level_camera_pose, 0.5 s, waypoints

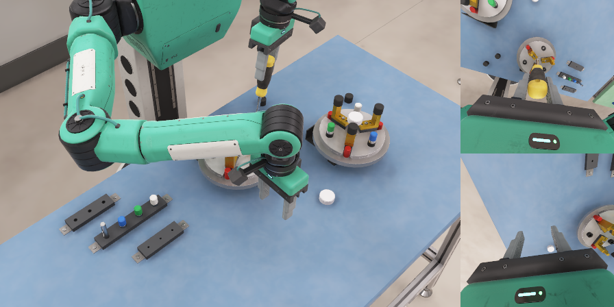R 87 892 661, 0 100 1, -66 0 76, 56. L 73 794 951, -13 98 -12, -53 -17 -83, 33. Base. Camera 1116, 0 75 66, 100 0 0
R522723415500600501434500576056 L518698488487598488447483417033 B500500500

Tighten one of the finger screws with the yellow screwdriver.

R522723415500600500434500575056 L511707485500600499498499400000
